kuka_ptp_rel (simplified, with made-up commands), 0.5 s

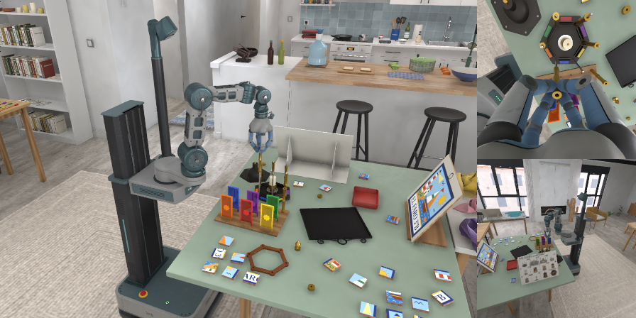R joints 16 -61 1 102 4 77 101, 456 185 1070, 1 -1 -100, 52 -85 1, 9, tips 0 -13 157, 14 0 157, 0 15 157, -14 0 157. Torso joints 587. Base. Camera 950 -1283 1801, -34 82 -45, 92 38 0

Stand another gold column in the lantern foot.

PTP_REL {A1 1.31, A2 -1.26, A3 4.03, A4 9.38, A5 -1.70, A6 -13.38, A7 1.74}
GRIP(0.0)
